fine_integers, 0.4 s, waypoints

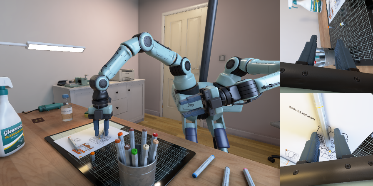R 293 -579 708, 0 0 -100, -5 100 0, 32. L 381 -241 849, 5 -95 -31, -2 31 -95, 39. Camera 929 -377 1008, -98 -5 -18, -5 100 0
29323,-57859,70786,743,-31395,-11,3184,38118,-24148,84920,-648,25170,-18313,3881

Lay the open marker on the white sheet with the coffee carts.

28964,-57548,73792,743,-31393,-9,3184,38123,-24146,84903,-654,25164,-18308,3881
